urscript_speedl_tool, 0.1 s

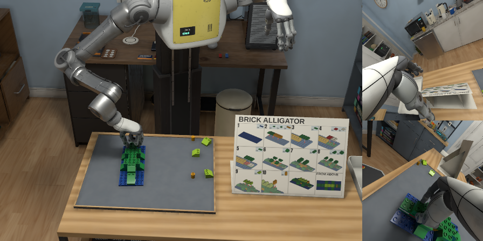R -192 1163 1442, 0 100 0, 100 0 3, 13, tips 15 30 134, 18 72 135, 7 48 68, -11 47 60. L 324 669 1412, 0 100 0, -36 0 93, 104, tips 9 10 133, 25 -112 135, 6 -113 135, -11 -113 131. Base. Camera 1222, 0 58 81, 100 -1 0

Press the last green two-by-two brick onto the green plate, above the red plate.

speedl(in_tool([0.001, 0.001, 0.034, 0.00, 0.00, 0.00]), a=5) # right
rq_move(255) # right
set_thumb([0.000, 0.000, 0.000]) # right
set_index([0.000, 0.000, 0.000]) # right
set_middle([0.000, 0.000, 0.000]) # right
set_ring([0.000, 0.000, 0.000]) # right
speedl(in_tool([-0.002, 0.003, -0.001, 0.00, 0.00, 0.00]), a=5) # left
rq_move(0) # left
set_thumb([0.000, 0.000, 0.000]) # left
set_index([0.000, 0.000, 0.000]) # left
set_middle([0.000, 0.000, 0.000]) # left
set_ring([0.000, 0.000, 0.000]) # left
set_base([0.000, 0.000, 0.00])
